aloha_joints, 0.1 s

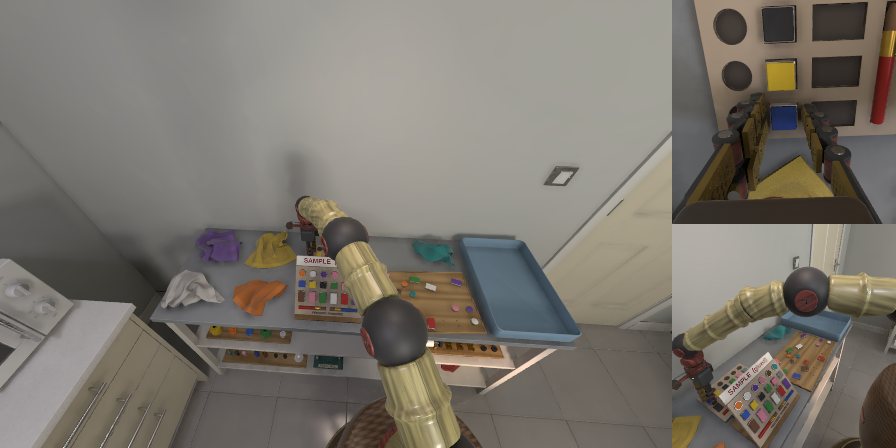R joints -9 58 19 45 0 58 115, 819 123 837, 0 0 -100, -96 28 0, 34. Torso joints 246. Base. Camera 63 175 1742, 70 -16 -69, -22 -98 0
[-0.153, 1.021, 0.325, 0.783, 0.003, 1.005, 2.006, 0.26, 0.246, 0.000, 0.000, 0.000]

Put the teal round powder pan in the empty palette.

[-0.154, 1.013, 0.323, 0.787, 0.003, 1.011, 2.006, 0.26, 0.246, 0.000, 0.000, 0.000]
